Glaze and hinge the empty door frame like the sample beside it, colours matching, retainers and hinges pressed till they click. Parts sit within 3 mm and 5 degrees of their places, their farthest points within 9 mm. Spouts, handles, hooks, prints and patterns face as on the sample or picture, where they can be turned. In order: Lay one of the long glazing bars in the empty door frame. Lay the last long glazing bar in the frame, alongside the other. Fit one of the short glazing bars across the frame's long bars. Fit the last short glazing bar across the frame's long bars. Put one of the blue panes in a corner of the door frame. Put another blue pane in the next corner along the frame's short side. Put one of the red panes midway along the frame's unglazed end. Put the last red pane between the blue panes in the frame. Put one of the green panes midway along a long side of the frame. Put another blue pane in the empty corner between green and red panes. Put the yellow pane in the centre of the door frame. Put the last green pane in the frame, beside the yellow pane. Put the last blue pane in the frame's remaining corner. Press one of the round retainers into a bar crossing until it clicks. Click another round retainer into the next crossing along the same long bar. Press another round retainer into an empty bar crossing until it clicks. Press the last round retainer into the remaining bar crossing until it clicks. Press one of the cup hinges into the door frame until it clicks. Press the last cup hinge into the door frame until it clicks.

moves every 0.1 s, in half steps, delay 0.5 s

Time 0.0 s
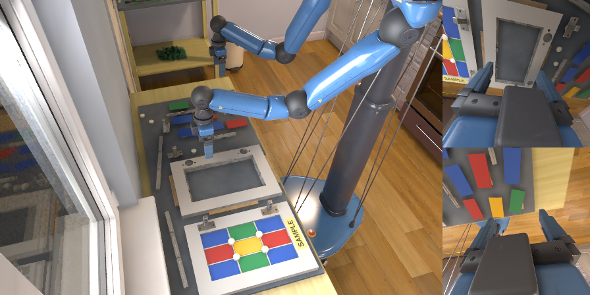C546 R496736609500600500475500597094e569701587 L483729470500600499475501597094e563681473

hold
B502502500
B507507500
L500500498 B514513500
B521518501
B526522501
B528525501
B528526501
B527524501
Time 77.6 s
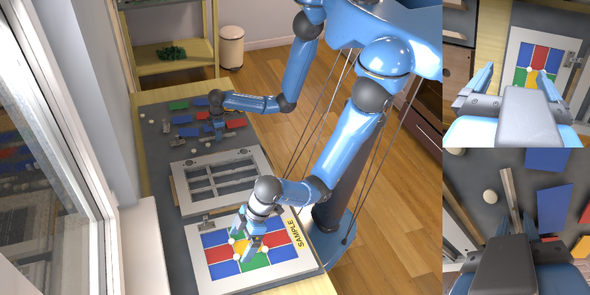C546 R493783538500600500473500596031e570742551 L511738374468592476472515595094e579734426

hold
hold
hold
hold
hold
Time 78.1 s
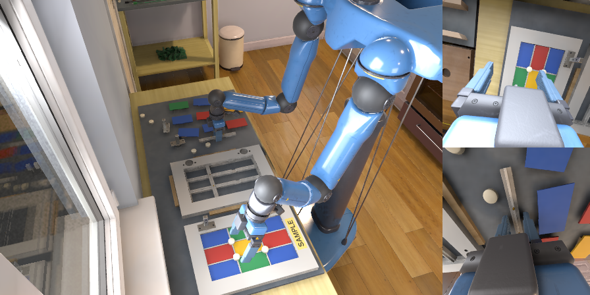C546 R493783538500600500473500596024e570742551 L511738374468592476472515595094e579734426

R501478494499498504500
R504458481499492506500
R518456445500468508500
R529466413498444509500
R533478400499428506500
R531486402499420506500
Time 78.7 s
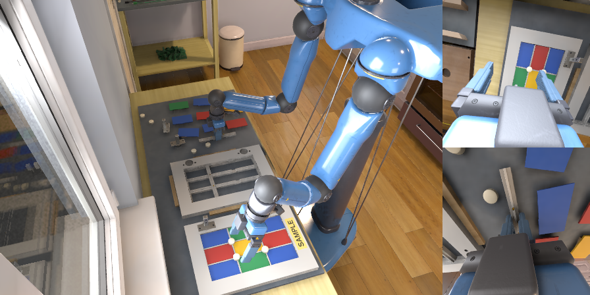C546 R493783538500600500473500596015e570742551 L511738374468592476472515595094e579734426

R530492404501418504500
R531494408501418504500
R531492408503416504500
R532492406503418505500
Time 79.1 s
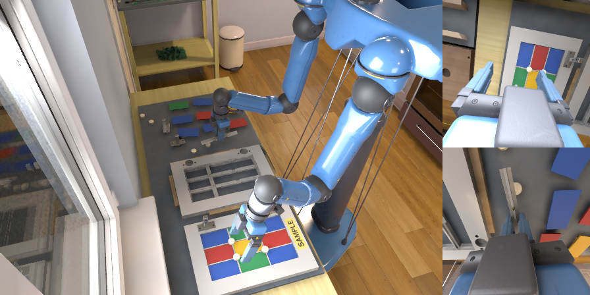C546 R495776530494600499457499590015e572742550 L511738374468592476472515595094e579734426

R534494397505422505500
R536498397505428503500
R527512423502450502500
R515524454500476500500
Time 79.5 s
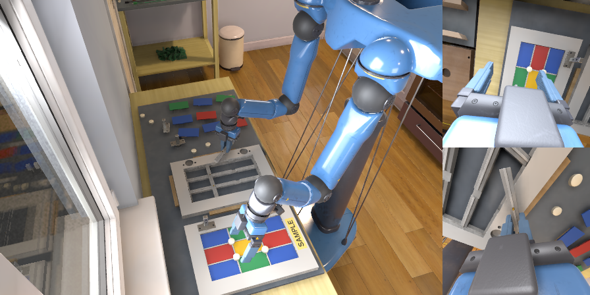C546 R503773506492600495410495543015e572742547 L511738374468592476472515595094e579734426

R506518480500492500500
hold
hold
hold
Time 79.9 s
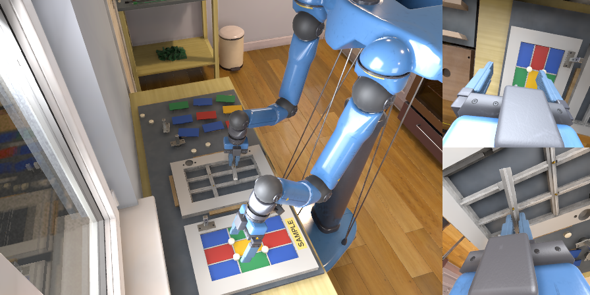C546 R511771484492600495402491485015e568741541 L511738374468592476472515595094e579734426

hold
hold
hold
hold
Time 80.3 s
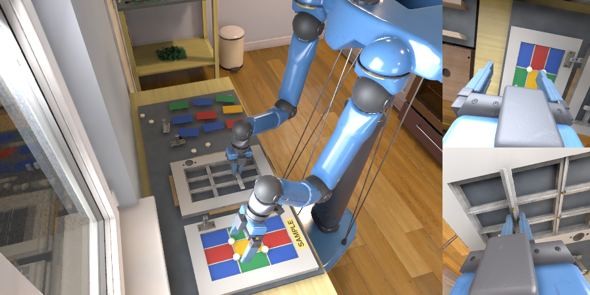C546 R513775478492600494404491474015e568740539 L511738374468592476472515595094e579734426

R500510500498500500500
R498520500496500501500
R499516504
R497508507498500502500
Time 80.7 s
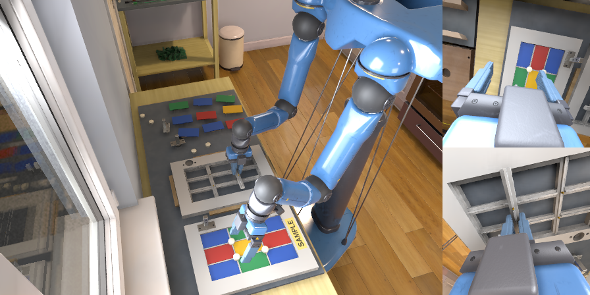C546 R513775478492600494404491474015e568740539 L511738374468592476472515595094e579734426

R499508504505500503500
R500516502509500502500
R500524500506500501500
R500534500
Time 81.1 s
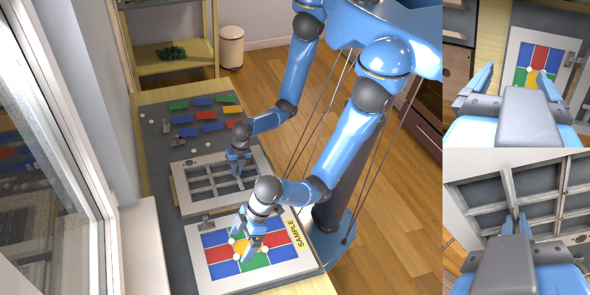C546 R512777478492599493404490474015e569741540 L511738374468592476472515595094e579734426

R500542500
R502546500504500497500
R508540500504500491500
R515534503503500485500
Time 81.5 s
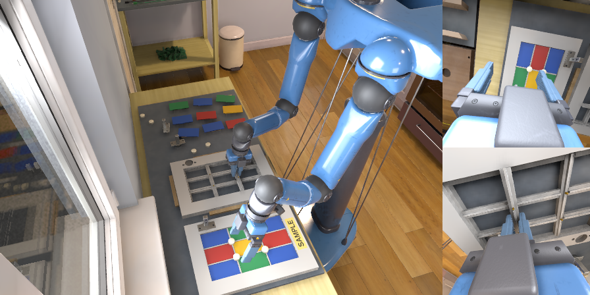C546 R512779479490599496404489474015e569741540 L511738374468592476472515595094e579734426

R519534504505500476500
R521536504507500472500
R519538504503500485500
R517540505502500498500
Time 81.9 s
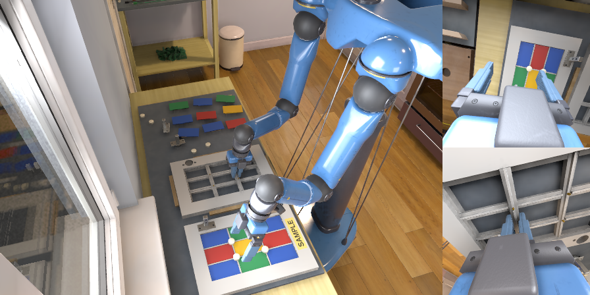C546 R512780479489599497404488474015e569740539 L512738375468592476472515595094e579734426

R513540504505498493500
R509542502507498484500
R506544501506498491500
R506542501502498502500
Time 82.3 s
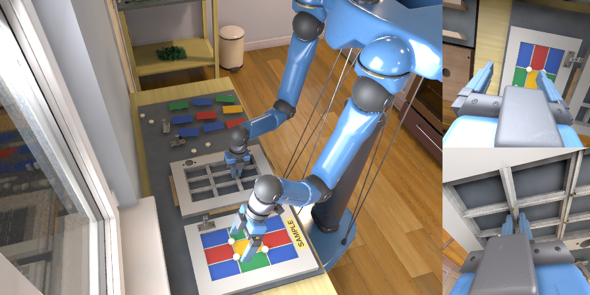C546 R512780479498600498403497474015e566740537 L511738375468592476472515595094e579734426

R504532499502498500500
R504520499505498493500
R504516499
hold
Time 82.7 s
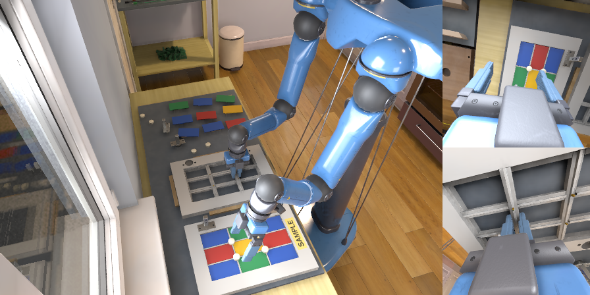C546 R512781479499600498403498474015e566740537 L512737375468591476472515595094e579734426

hold
hold
R517514505506492491500
R531512510506486489500
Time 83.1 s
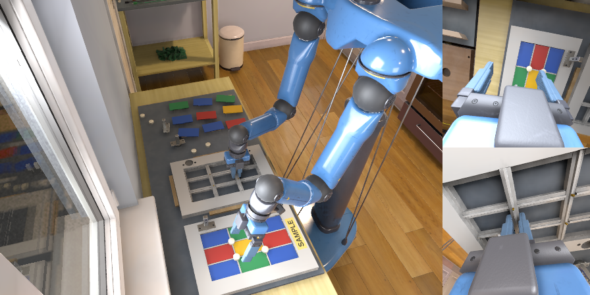C546 R512781479498600498403498474015e566740537 L511738375468592476472515595094e579735426

R533510510502486500500
R531510510500488510500
R531510510504488497500
R530510508506490480500
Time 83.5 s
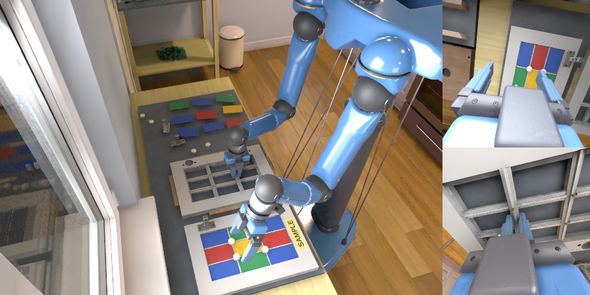C546 R512781479498600498403498474015e566740537 L511737374468592476472515595094e579734426

R526510507504490491500
R518512507503492505500
R513516505505494497500
R511524504509496482500
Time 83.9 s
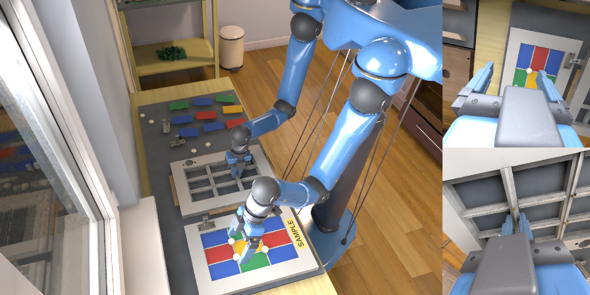C546 R513781479494600498404493472015e568741539 L510738374468592476472515595094e579734426

R504530501508498488500
R496534499506500499500
R491532498503500495500
R487532496500500492500
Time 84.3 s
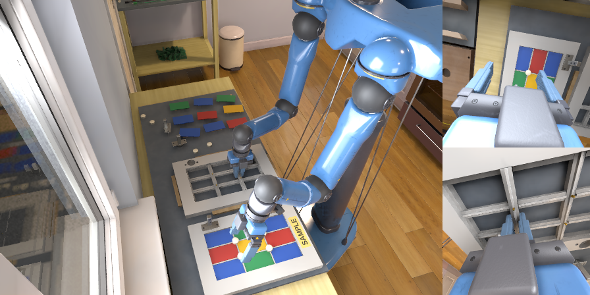C546 R515781479495600498404495471015e569741539 L511738374468592476472515595094e579734426

R485532495498500500500
R483530495496502509500
R485520497493502507500
R485508497494502501500
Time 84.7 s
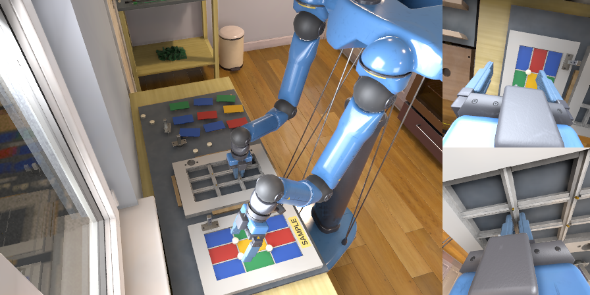C546 R515782479499600503404499472015e567740537 L512737375468591476472515595094e579734426

R485504497
R485504497496500499500
hold
hold
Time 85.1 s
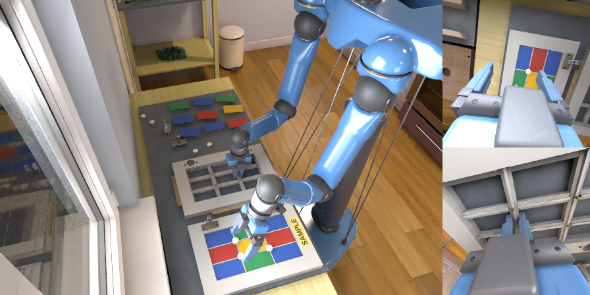C546 R514782479499600502404500473015e566739536 L512737375468591476472515595094e579734426

R491502498
R498502498494502501510
R500500500
hold
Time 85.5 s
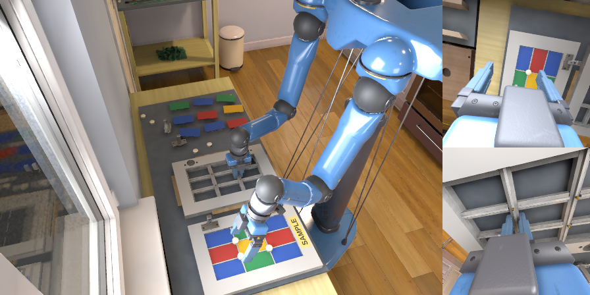C546 R514782479500600502404500473015e566740536 L512737374468592476472515595094e579735426

R500502500498500500500
hold
hold
L500500500
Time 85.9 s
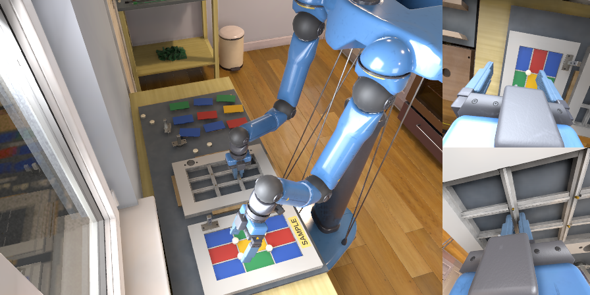C546 R514782479500600501404500473015e566740537 L511738374468592476472515595094e579734426

hold
hold
R498476500498500500500
R497456507496500503500
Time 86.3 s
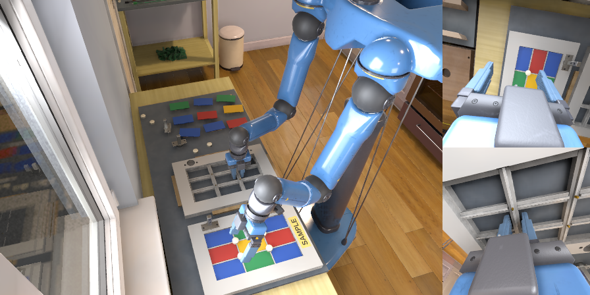C546 R514782479500600500404500473025e567740537 L511738374468592476472515595094e579734426

R489464537497500505500
R481486567
R481500569
R488506553504500497500
R493506528
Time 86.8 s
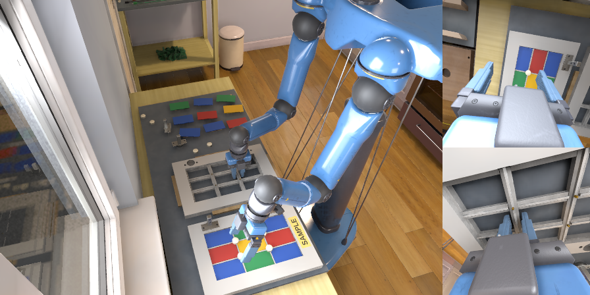C546 R514780479500600499404500473025e567740537 L511738374468592476472515595094e579734426

hold
hold
R502500500500500500475
hold
